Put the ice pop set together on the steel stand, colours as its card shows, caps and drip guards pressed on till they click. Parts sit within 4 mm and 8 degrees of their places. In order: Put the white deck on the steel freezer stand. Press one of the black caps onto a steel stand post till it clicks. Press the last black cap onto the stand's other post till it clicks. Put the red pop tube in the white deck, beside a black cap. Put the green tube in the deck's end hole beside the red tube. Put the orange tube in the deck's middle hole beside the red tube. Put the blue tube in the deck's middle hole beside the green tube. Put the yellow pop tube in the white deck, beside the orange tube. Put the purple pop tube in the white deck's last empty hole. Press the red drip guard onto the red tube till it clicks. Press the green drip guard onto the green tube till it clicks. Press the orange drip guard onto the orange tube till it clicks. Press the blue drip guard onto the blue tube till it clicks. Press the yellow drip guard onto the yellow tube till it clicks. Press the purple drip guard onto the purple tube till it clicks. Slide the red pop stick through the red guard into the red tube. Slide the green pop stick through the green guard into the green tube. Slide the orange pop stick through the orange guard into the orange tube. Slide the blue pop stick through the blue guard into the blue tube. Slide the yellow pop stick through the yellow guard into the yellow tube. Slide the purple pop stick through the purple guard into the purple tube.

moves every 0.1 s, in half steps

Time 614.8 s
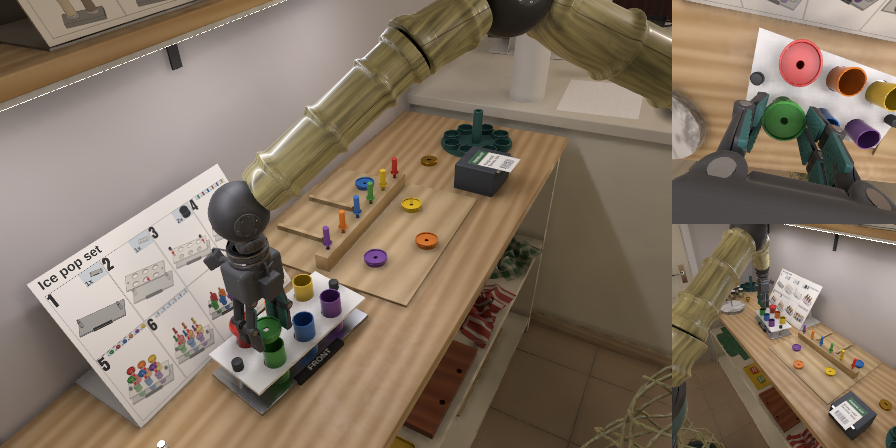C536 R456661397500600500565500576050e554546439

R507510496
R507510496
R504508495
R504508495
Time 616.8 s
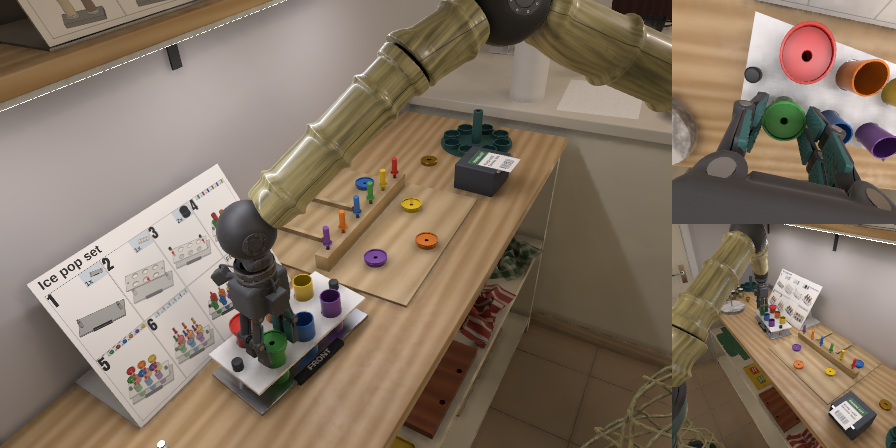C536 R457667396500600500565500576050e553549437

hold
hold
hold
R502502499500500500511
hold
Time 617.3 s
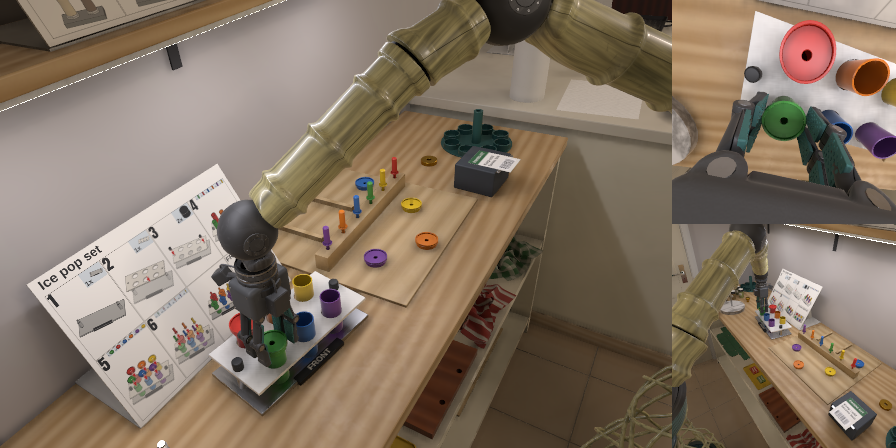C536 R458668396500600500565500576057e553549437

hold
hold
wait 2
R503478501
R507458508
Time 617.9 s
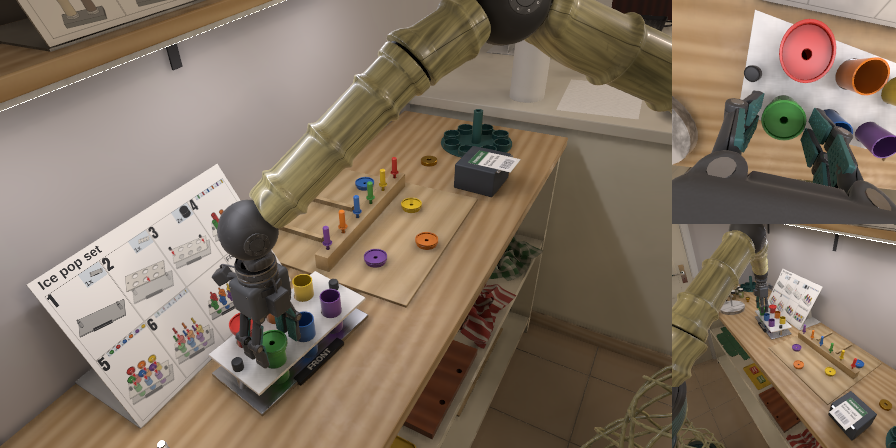C536 R458666396500600500565500576061e554548437

R525454527
R545464550
R561482571e538444559
R572496585
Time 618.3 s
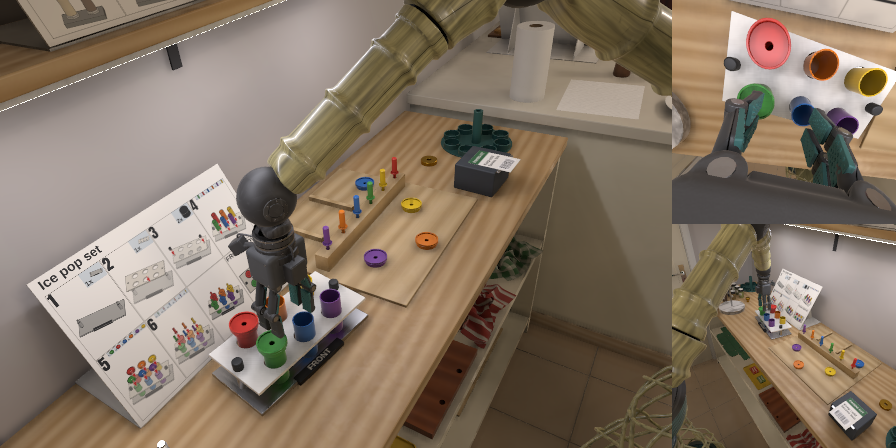C536 R467659406499600500565501576061e561536445

R579506593
R582508594
R583510596e546460568
R583510596e547464570
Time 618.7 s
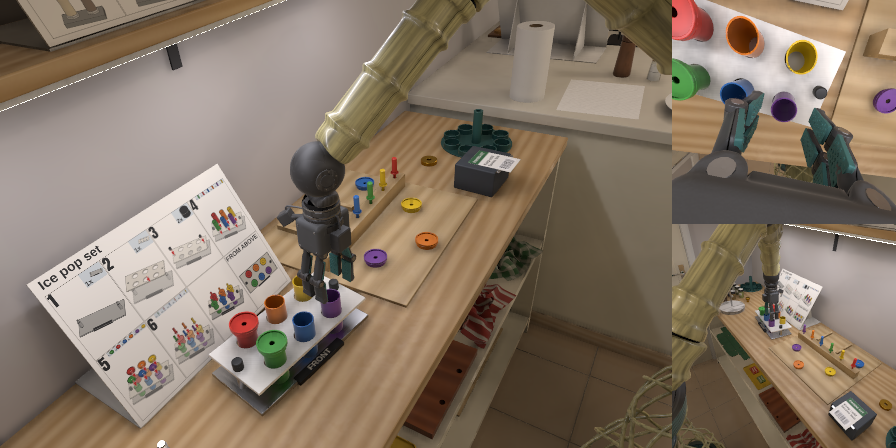C536 R484661426499600500565501576061e571525460

R584512597e547468565
R583510596501500497508e548470563
R584510595e549472562
R583510596e551476561
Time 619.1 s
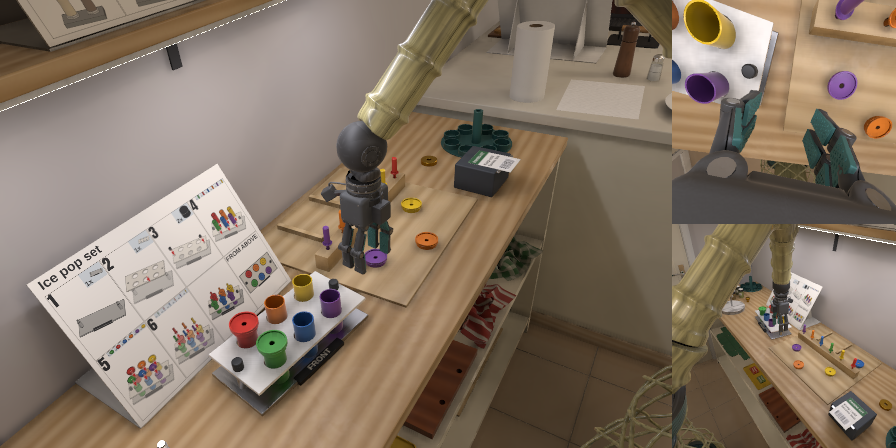C536 R503663447499600500565501576069e582518475

R583512596e553480560
R582512594e552482558
R581514592e551486556
R576516588e546490552
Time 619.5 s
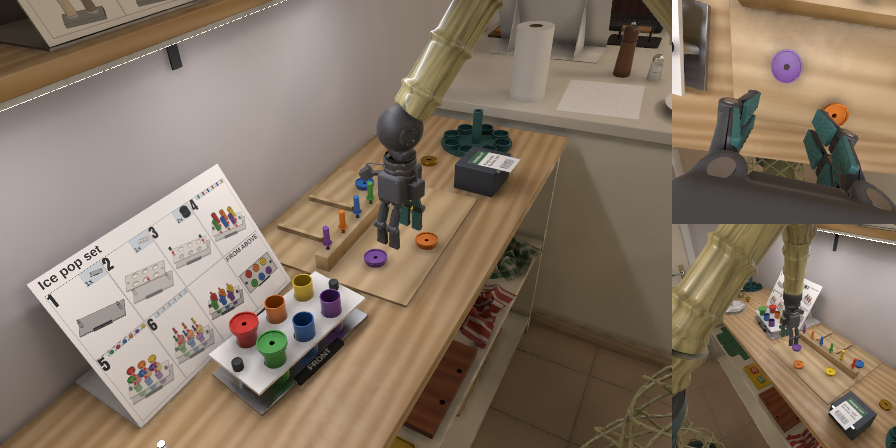C536 R520666468499600499565501576069e594514488

R567520577e538496543
R555522563e526500533
R538522545e516504523
R525520532
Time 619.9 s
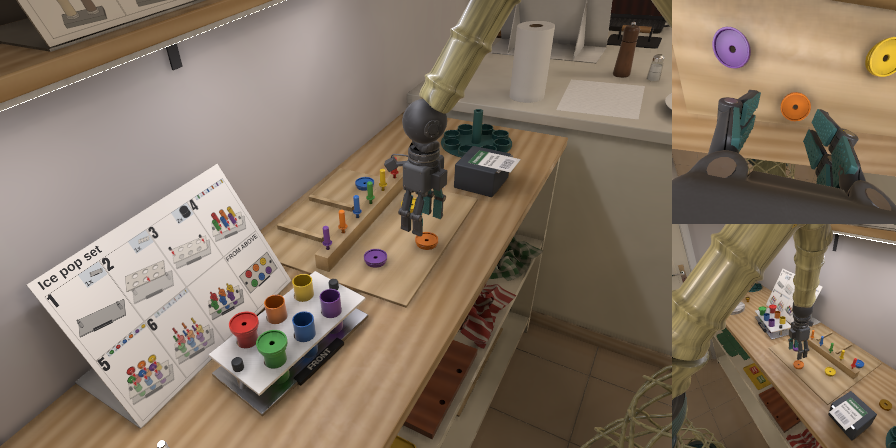C536 R533670482500600499565501576069e601514497

R518518520
R510516510
R505514504
R501510502
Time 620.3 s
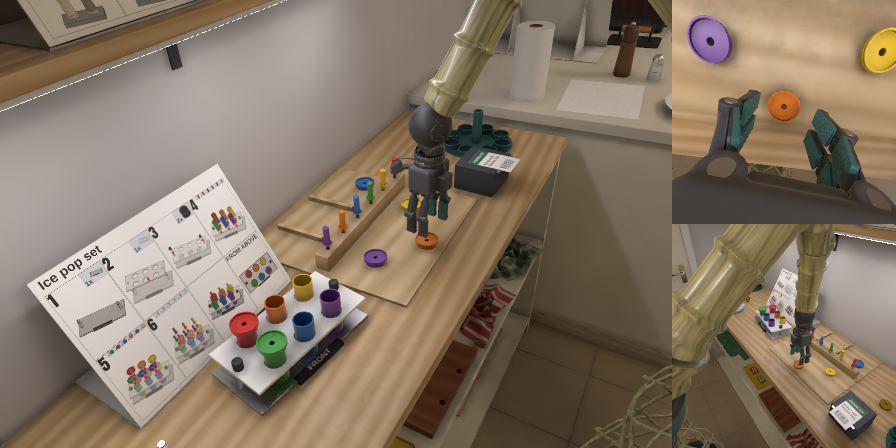C536 R536674485500600500565500576069e600515498

hold
hold
hold
R500518500
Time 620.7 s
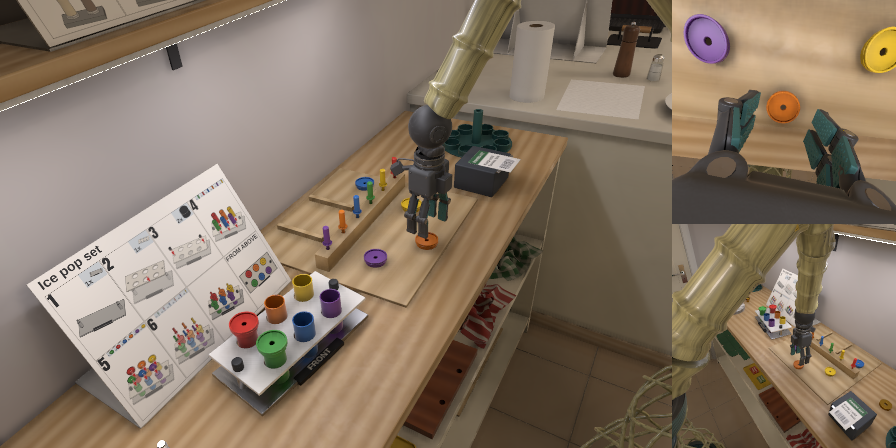C536 R535675486500600500565500576069e600516498

R500536500
R500544500
R498540501
R502532499
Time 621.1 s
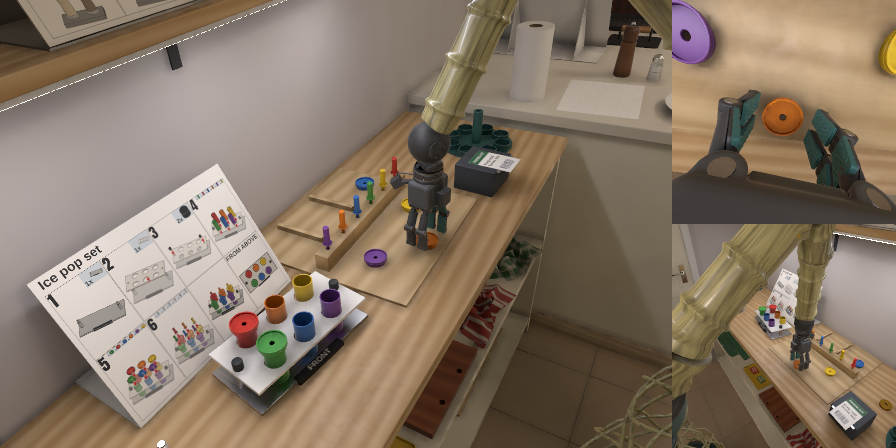C536 R535684486500600500565500576069e593520497

R502520499
R502510499
R500502500
hold
R500498500500500500460
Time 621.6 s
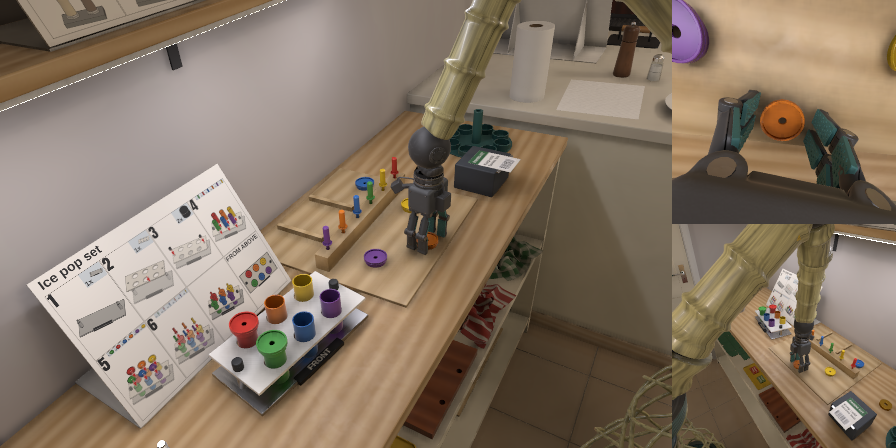C536 R536686486500600500565500576069e591522496

R500500500500500500460
R500500500500500500460
R500500500500500500460
R500500500500500500490
R500500500500500500490
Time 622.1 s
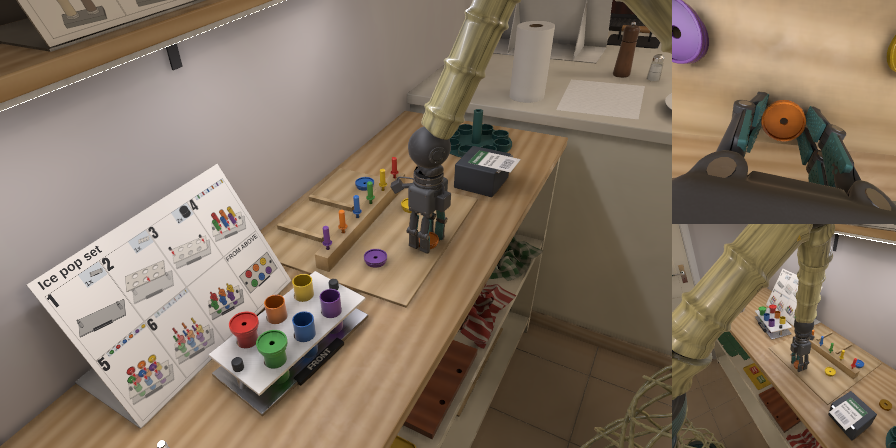C536 R535686486500600500565500576050e591522496

R502500499502500499490
Re499500503
R499500498500500500500
hold
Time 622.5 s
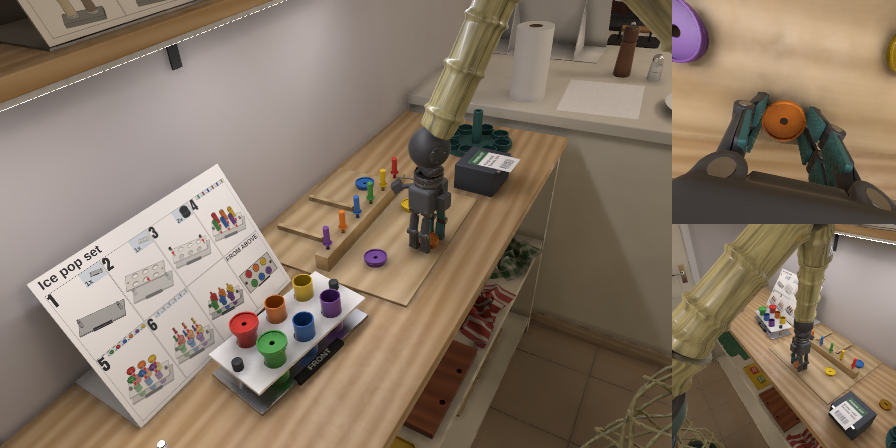C536 R535686486500600500565500576050e591522497

R500500500
hold
hold
R500478500
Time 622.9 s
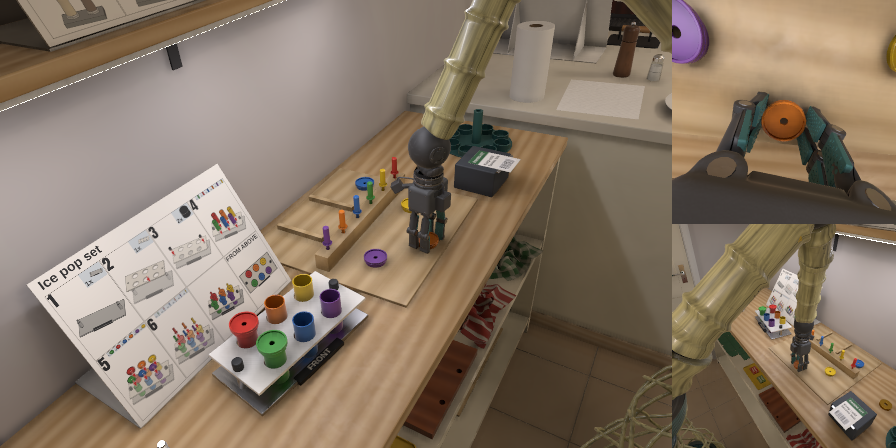C536 R535686486500600500565500576050e591522497

R499454498
R496434493
R488422486
R470412476
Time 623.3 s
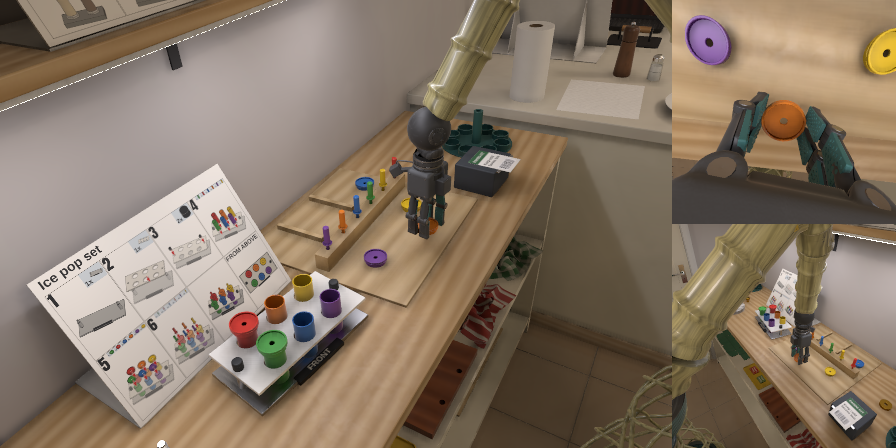C536 R534673485500600500565500576050e600515497

R452410465e533472490
R434420450e506486483
R416436438e480496470
R406458429e456508459
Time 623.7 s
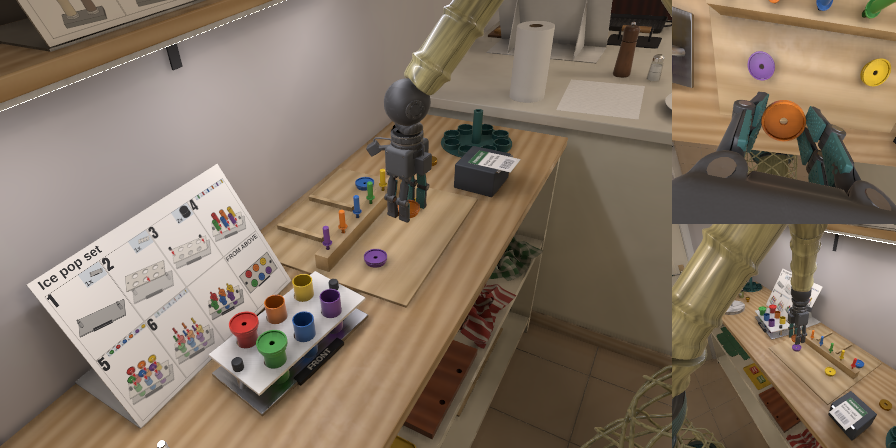C536 R521656475500600500565499576050e602511492

R402476425e442520455
R399488424e434528453
R399496424e430534450
R399500424e431538448
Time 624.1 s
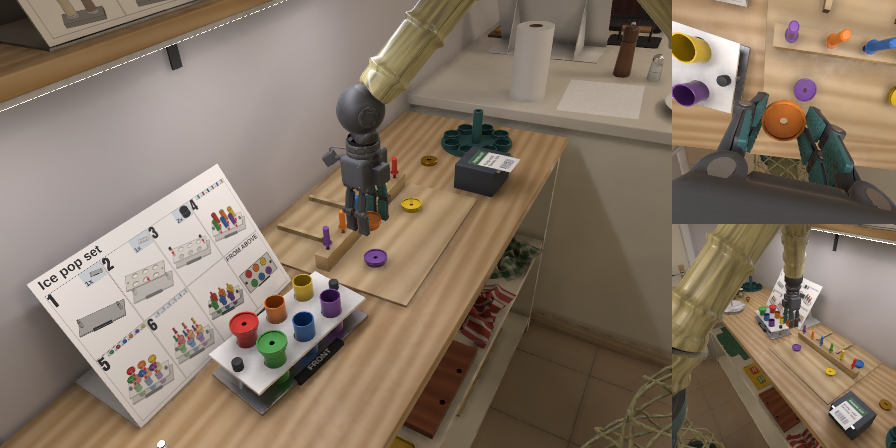C536 R499652458501600500565499576050e588516481

R401500423e431540448
R401500423e432544447
R399502424e433550444
R403506427e438556444
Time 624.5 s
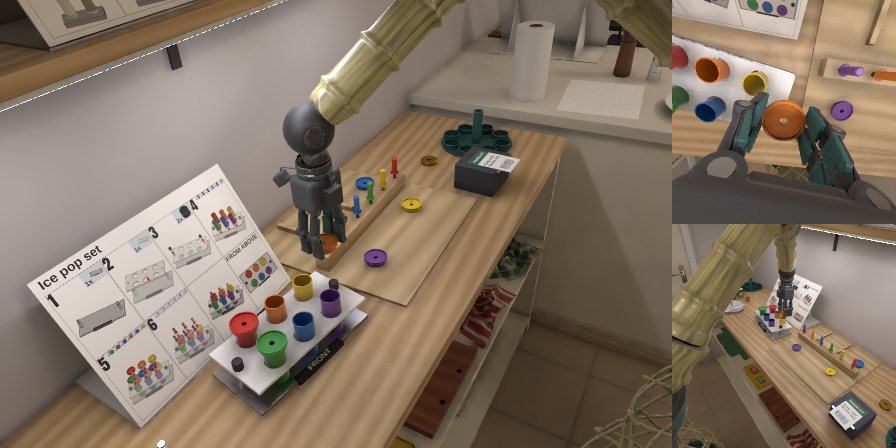C536 R477652441501600500565499576050e572526469

R407508431e440558444
R419512440e449554451
R434516450e455550459
R451518463
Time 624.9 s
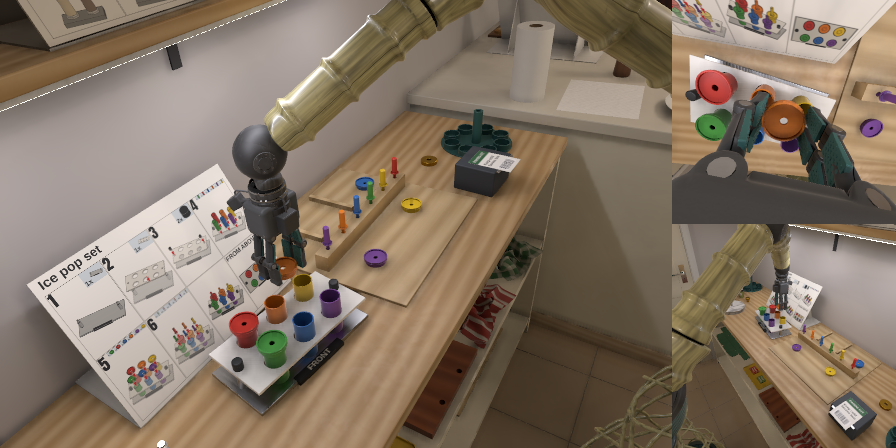C536 R461654429501600500565499576050e560539458

R465518476
R479516487
R488516491
R494514494
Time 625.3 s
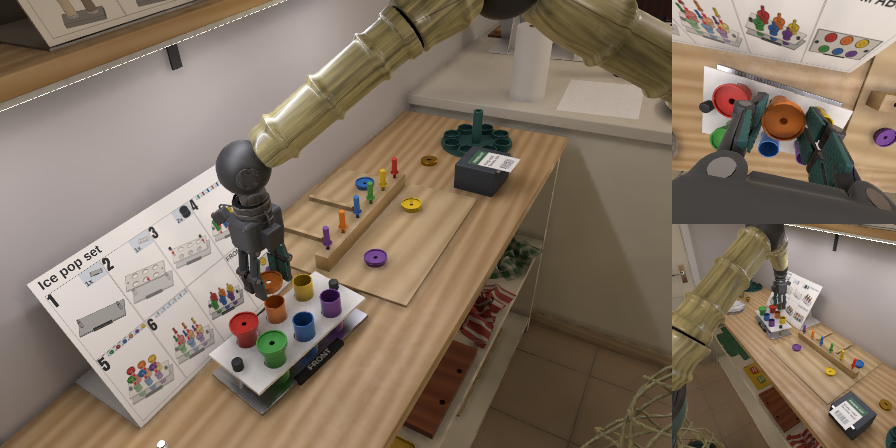C536 R454658424501600500565500576050e556545454

R496510498
hold
hold
hold
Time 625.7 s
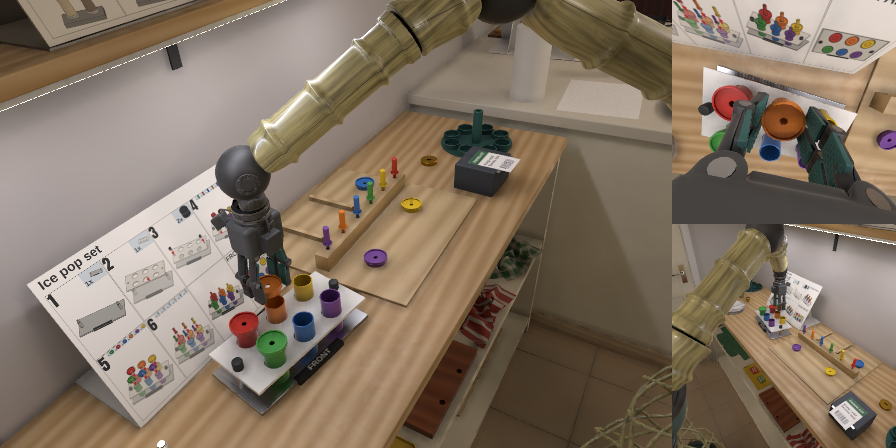C536 R453660424500600500565500576050e556546454

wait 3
R502502499
R503506498
R505508497
R504508495
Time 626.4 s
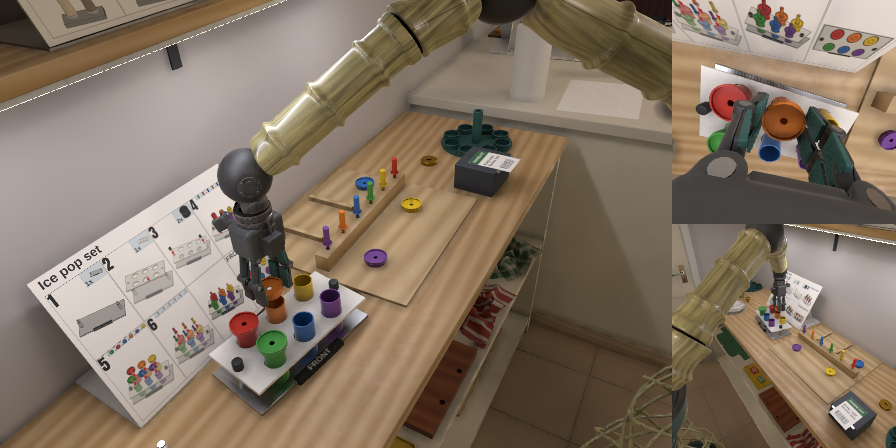C536 R454661423500600500565500576050e556546454

R506508494
R507510496
R505508497
R504508495
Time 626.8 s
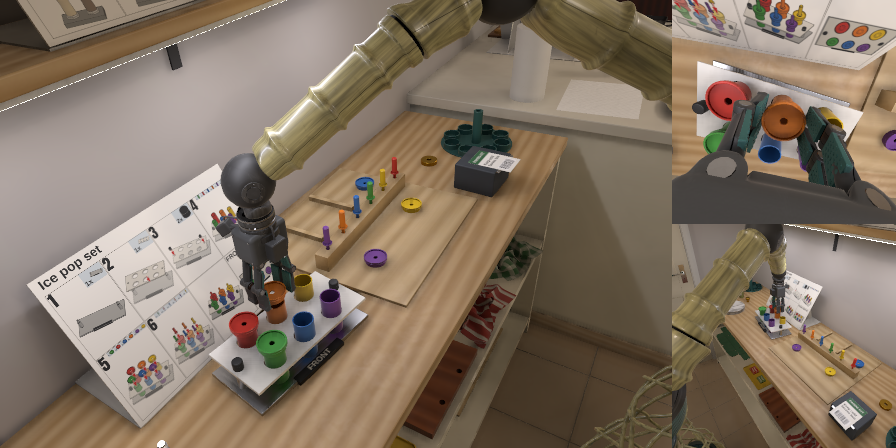C536 R455663422500600500565500576050e555546453

R504508495
R503510498
R500510500
R500510500
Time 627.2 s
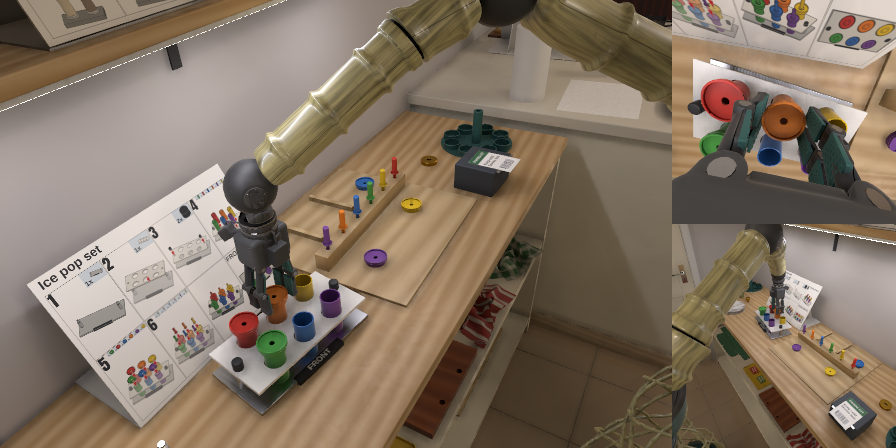C536 R456665422500600500565500576050e555546453

R500508500
R500508500501500502500
R500512500
R502516499
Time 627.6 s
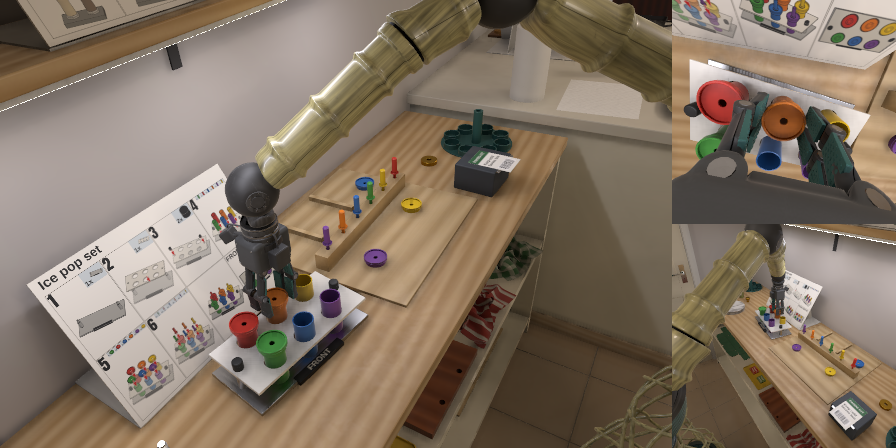C536 R456667422500600500565500576050e555547452

R500512500
R502512499
R500516500
R500520500
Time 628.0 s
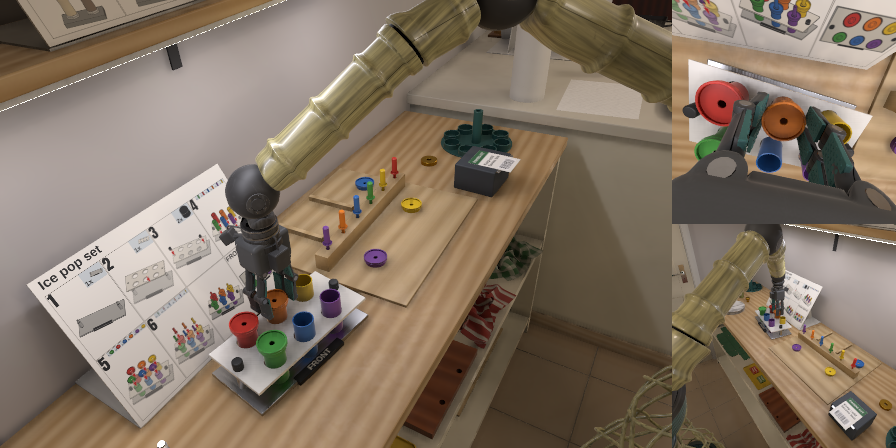C536 R455667422499600500565500576050e554547452

R498502501
R500502500
hold
hold
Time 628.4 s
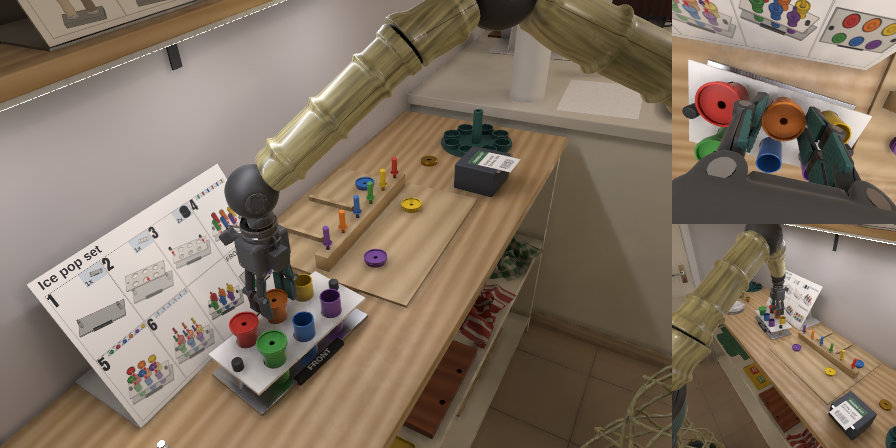C536 R455667422499600500565500576050e554547452

hold
hold
R500500500
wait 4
R500500500500500500511
hold
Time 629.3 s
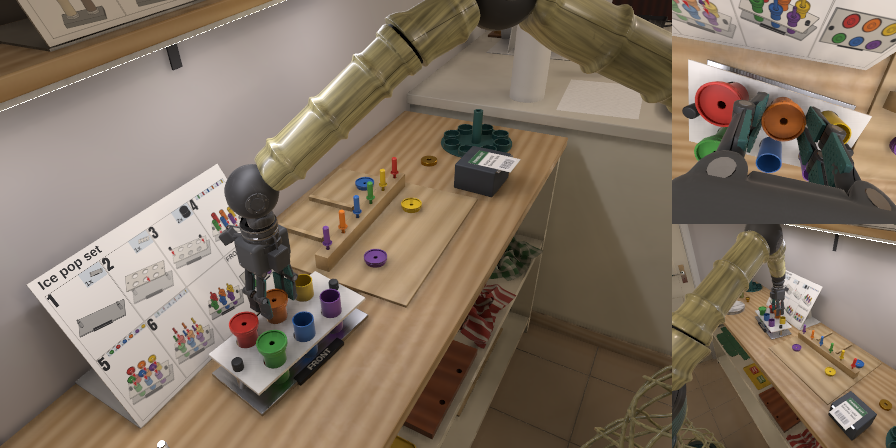C536 R455667422500600500565500576050e554547452

hold
hold
hold
hold
R503480501
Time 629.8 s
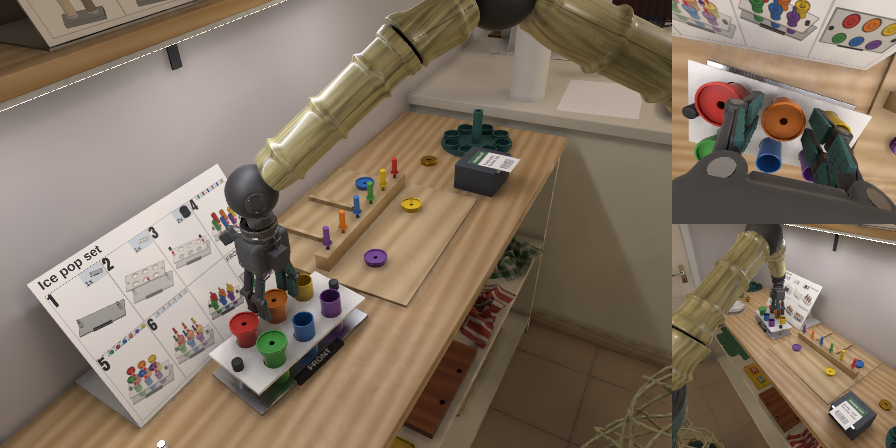C536 R455667422500600500565500576061e554547452

R506458506
R512444525
R518444547
R526454577
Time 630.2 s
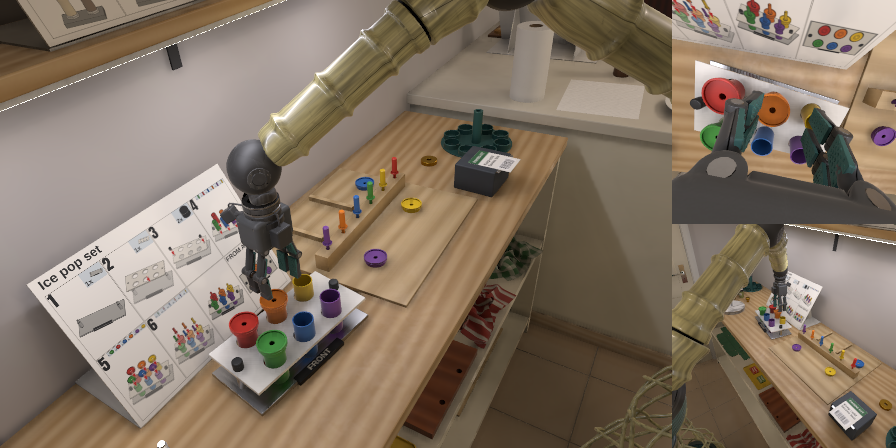C536 R458657428499600500565500576061e559540456

R534468598e537466573
R540484613
R543496618499500498500
R543504618
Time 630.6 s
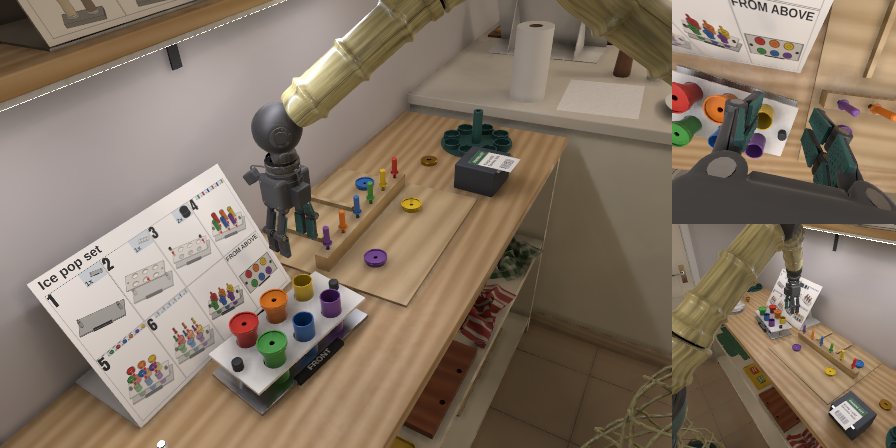C536 R466653451499600500565501576061e568533472

R542508617e537492576
R542510617e537498576
R541512619e537500573
R543512618e538500570
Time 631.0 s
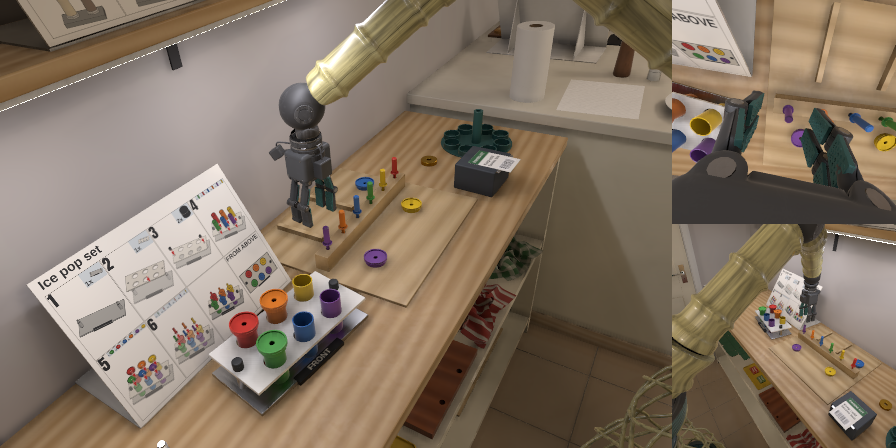C536 R475655478500600500565501576061e576532489

R542510617500500500508e537502569
R543510618e539506568
R542510617e540510565
R541512619502500499500e539514563
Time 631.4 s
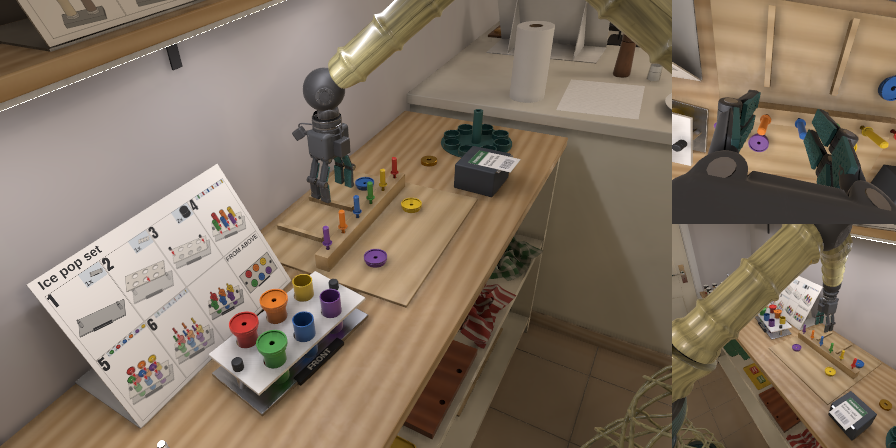C536 R484657504499600499565501576069e585533504

R540512618e538516561
R543514618e538520561
R543514616e536522558
R541520612e534526554
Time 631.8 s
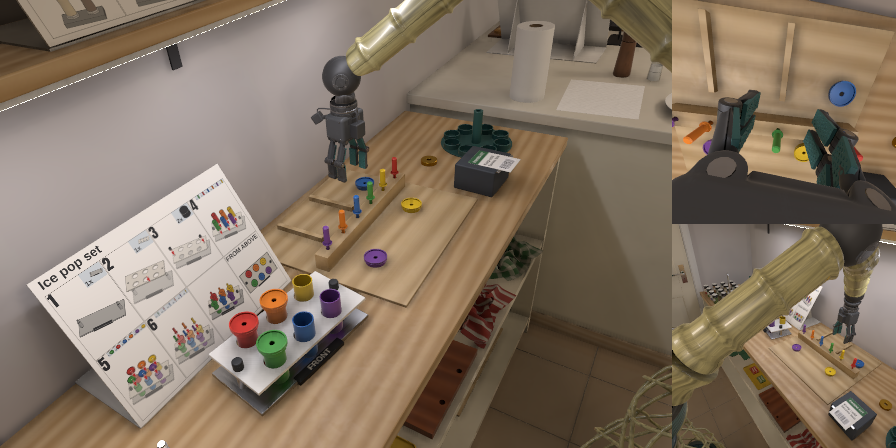C536 R493660530500600499565501576069e594538518

R537526605e529530550
R533534589e519532542
R525536571502500499500e513532534
R516534548e504528523
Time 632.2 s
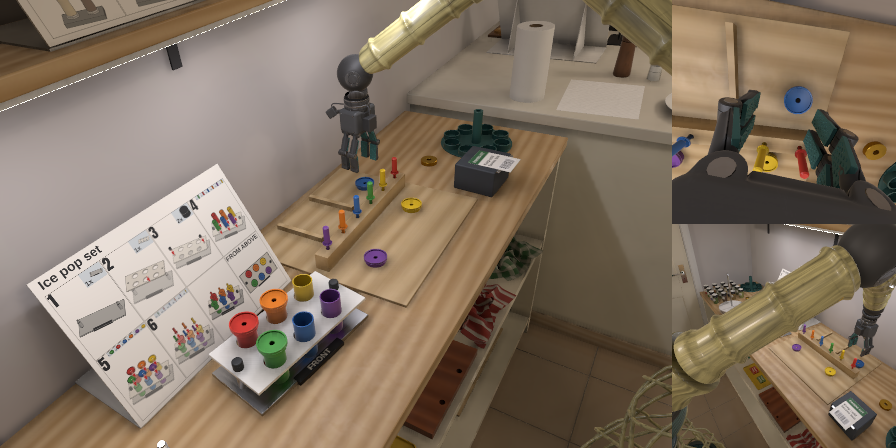C536 R500667550500600499564501576069e599545528

R510532529e496522514
R506524515
R504520507
R503516501500500500500
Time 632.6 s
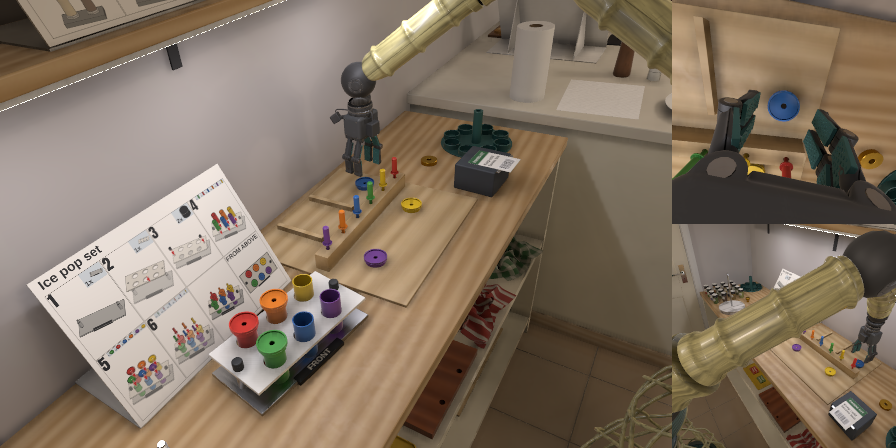C536 R502673555500600500565500576069e599549531

R500510500
R499504498
hold
hold
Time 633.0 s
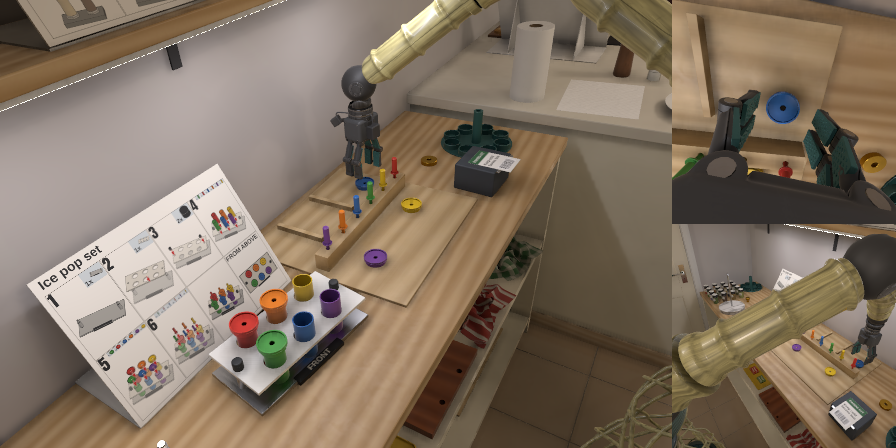C536 R502675555500600499565500576069e598550531

hold
hold
R502516499
R501534497
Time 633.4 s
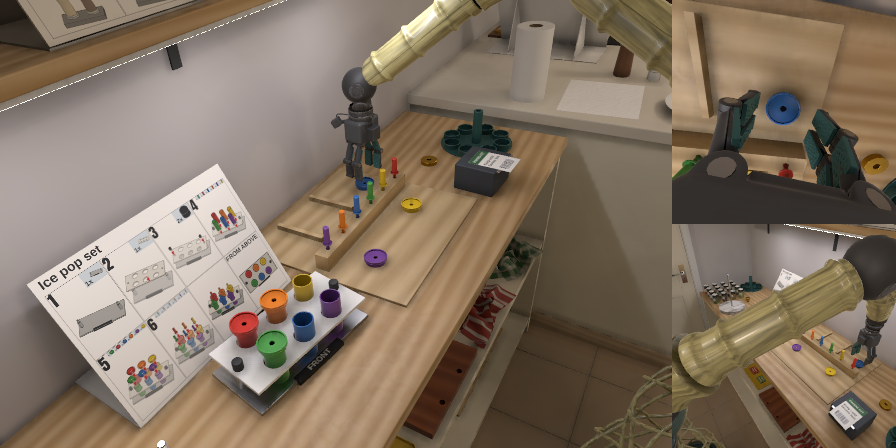C536 R502677555500600499565500576069e598550531

R501544497
R502542499
R502530499
R501520497
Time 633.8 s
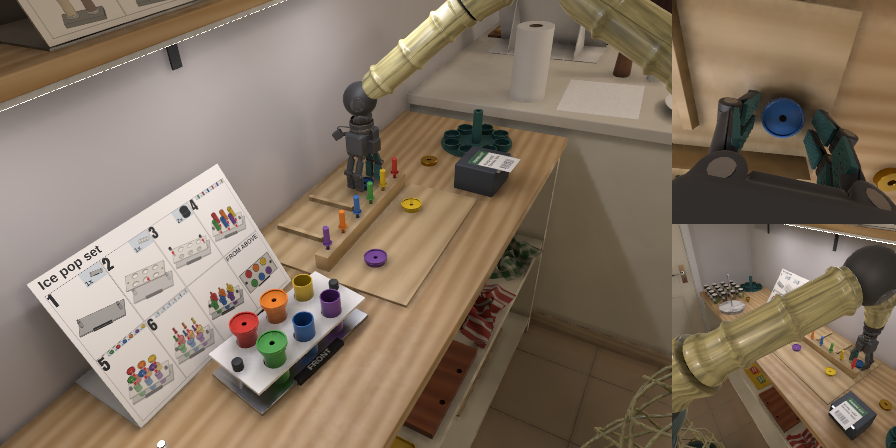C536 R502685555500600499565500576069e595554531

hold
hold
R500498500500500500460
R500498500500500500460
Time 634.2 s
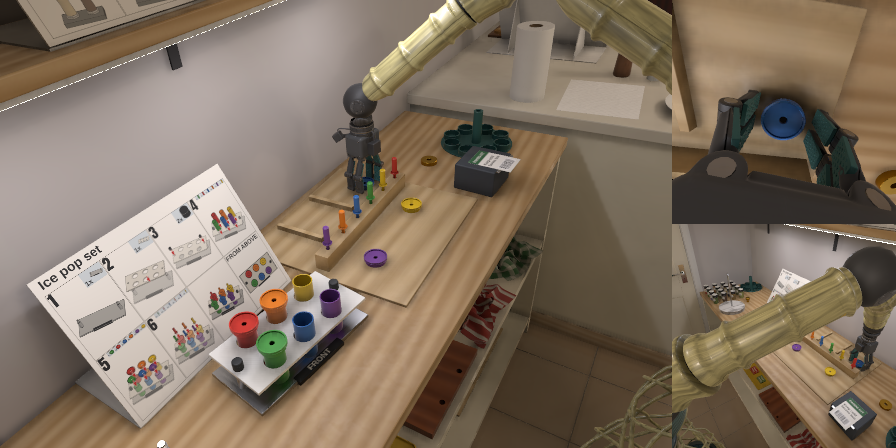C536 R502686555500600499565500576065e594555531

R500500500500500500460
R499500498500500500460
R501500497500500500490
R502500499500500500490
R500500500500500500490
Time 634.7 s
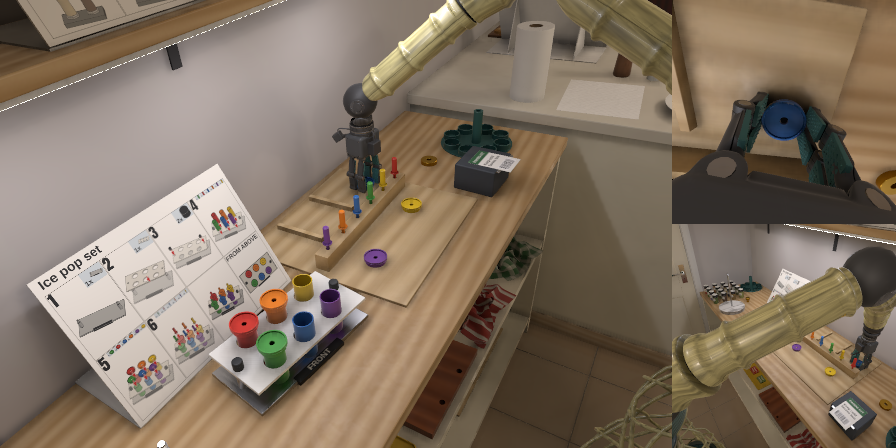C536 R502686555500600499565501576051e595555531

hold
hold
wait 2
R501478497
R500454496e517474497
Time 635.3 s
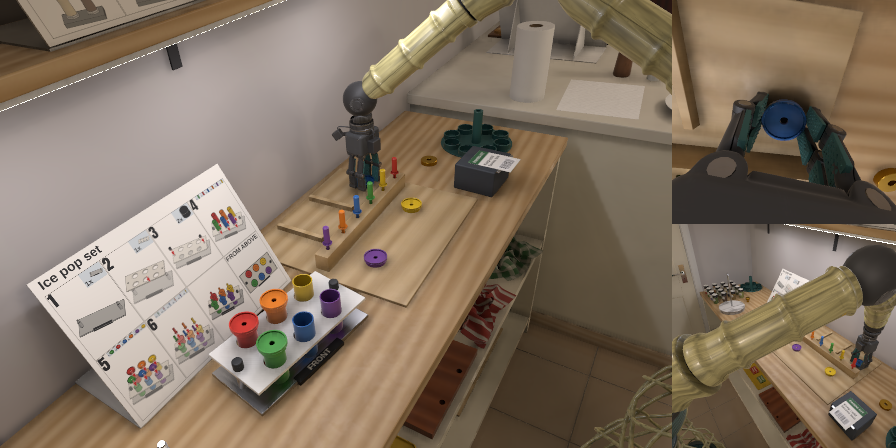C536 R502683555500600499565501576051e595554531

R498430489e522464494
R498420480e521456488
R491410464e517446477
R485408442e512444468
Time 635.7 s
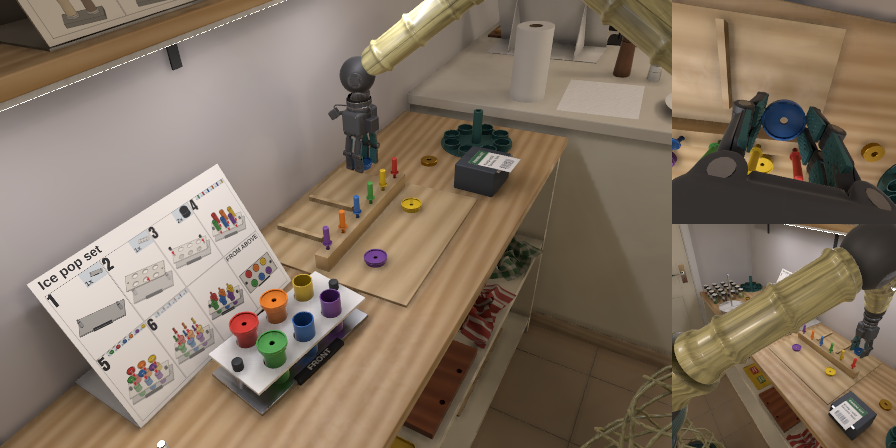C536 R500666549500600499565501576051e600544529

R479418415e503444457
R475434397e491450448
R473456384e480458445
R471474381e473468444
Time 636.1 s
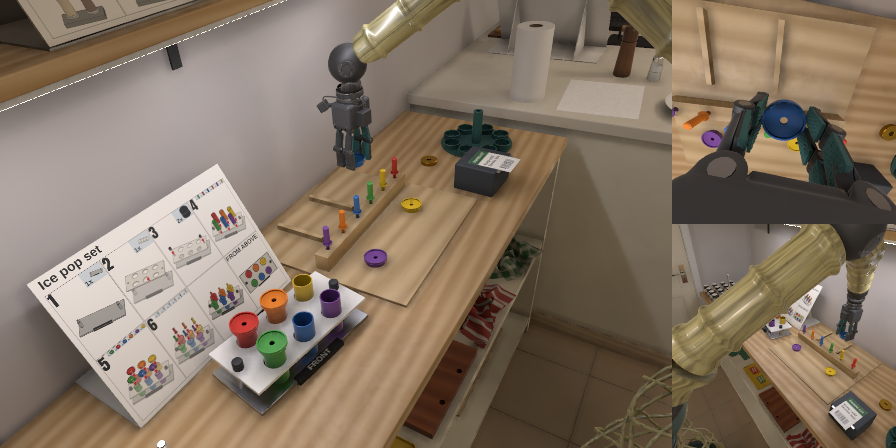C536 R495653526500600500564500576051e598533518

R469488377e467474443
R470496376e463480440
R469498375e462484439
R469498375e461486437
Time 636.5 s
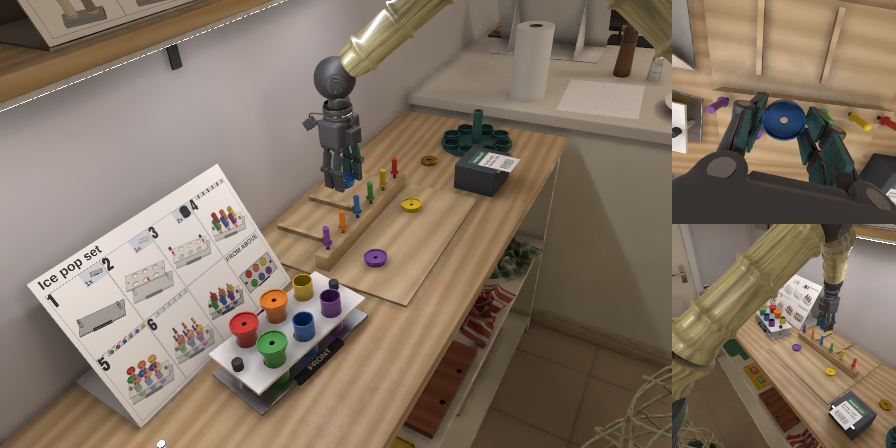C536 R489652499501600500564500576051e590528504

R470498376e462488434
R470500376e462492434
R469500375e463496431
R469498377e463498431
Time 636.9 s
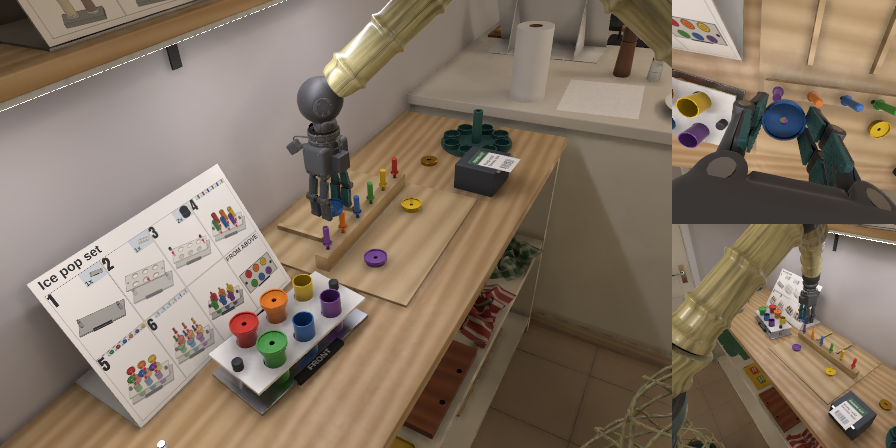C536 R482652472501600500565500576051e581526488

R470498376e464500429
R470498376e465502428
R470500376e465506428
R469502375e466510425
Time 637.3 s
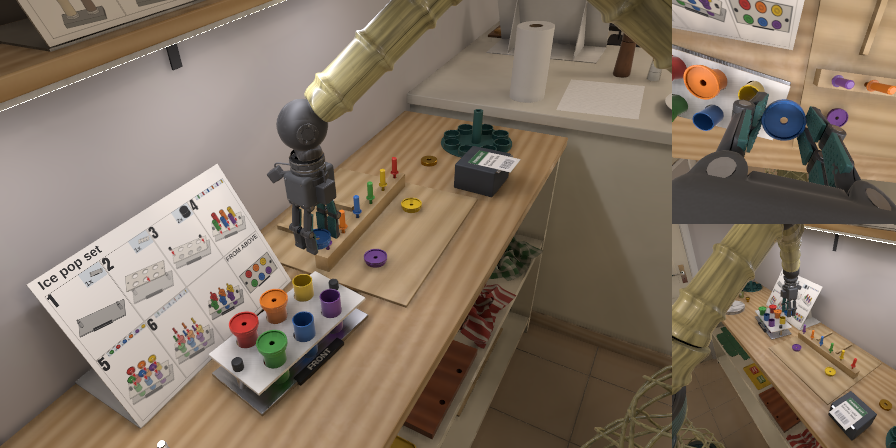C536 R476652444501600500565500576051e573527472

R471504381e467512427
R473506384e470516427
R476510398e473518437
R481514414e476520447
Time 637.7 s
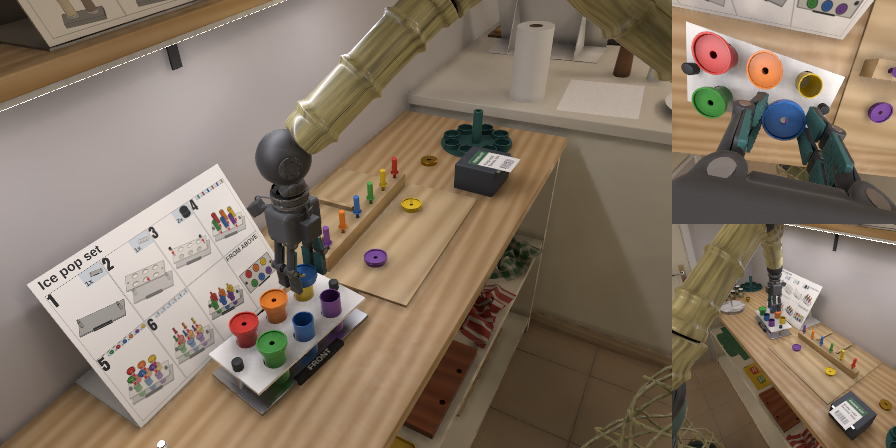C536 R470654421501600500565499576051e566530456

R486516439e481518463
R489516458e485516474
R494516473e489512485
R497516483e492510491
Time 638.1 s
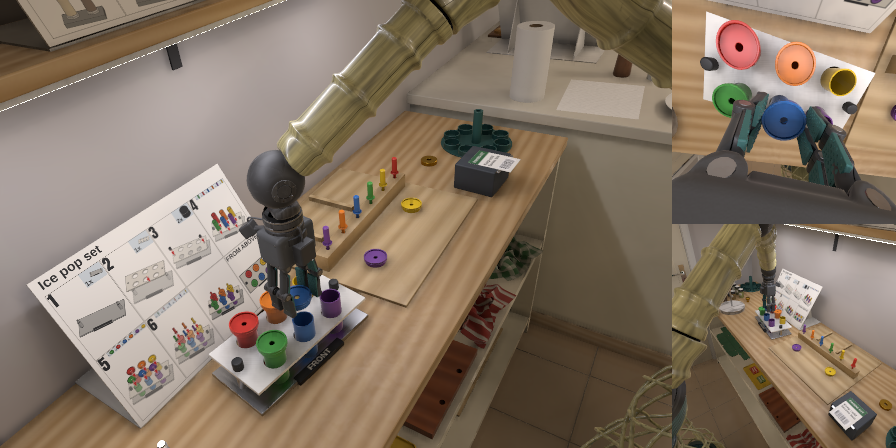C536 R468658412501600499565500576051e562534449

R498514492
R499510498
hold
R500500500
hold
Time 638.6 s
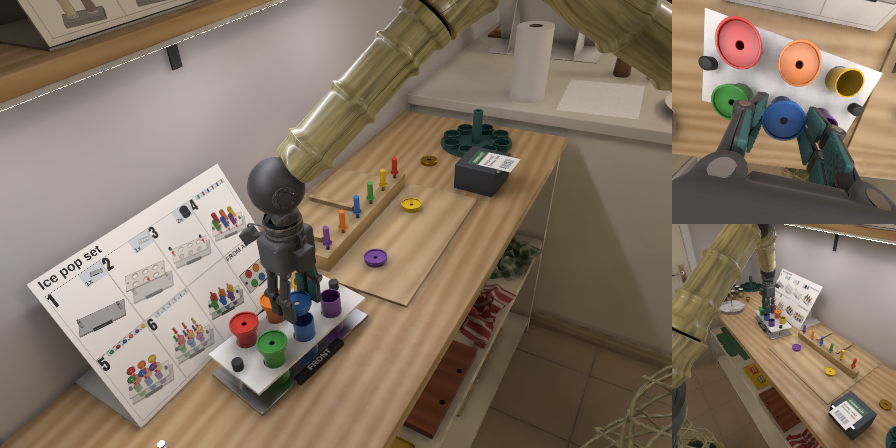C536 R468660411501600499565500576051e561535448

hold
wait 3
R502502499501500502500
R503506498
R504508495
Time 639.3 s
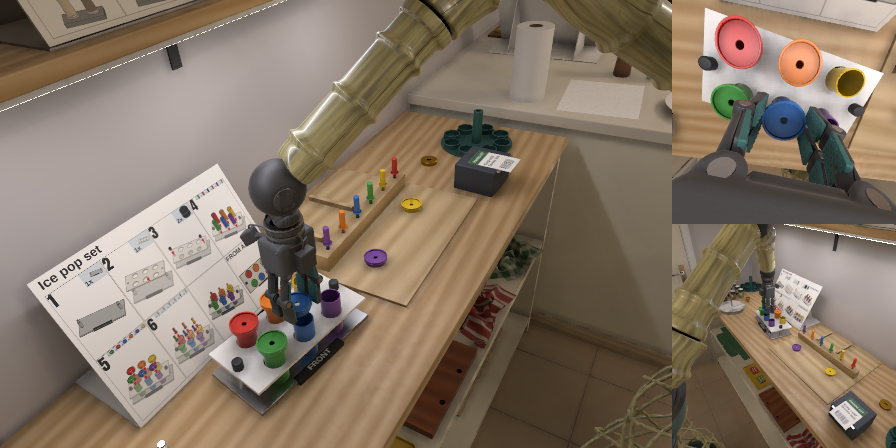C536 R468660411500600500565500576051e562535448

R506508494
R506508494
R506508494
R506508494
